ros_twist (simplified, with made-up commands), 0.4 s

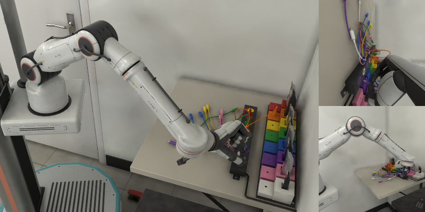R 787 -319 72, 77 -18 -61, 28 96 7, 0, tips 26 52 155, 26 78 157, 9 64 88, -14 61 79, -31 60 72. Base. Camera 392 -1119 919, 8 79 -61, 100 -9 2

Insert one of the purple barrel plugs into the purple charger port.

twist: {linear: {x: 0.001, y: 0.000, z: -0.003}, angular: {x: -0.01, y: -0.01, z: 0.00}}
gripper: {position: 0.000}
thumb: {thumb_x: -0.002, thumb_y: -0.015, thumb_z: 0.009}
index: {index_x: -0.003, index_y: 0.015, index_z: 0.010}
middle: {middle_x: 0.000, middle_y: 0.000, middle_z: 0.000}
ring: {ring_x: -0.001, ring_y: 0.002, ring_z: -0.002}
little: {little_x: 0.000, little_y: 0.000, little_z: 0.000}
cmd_vel: {linear: {x: 0.000, y: 0.000}, angular: {z: 0.000}}
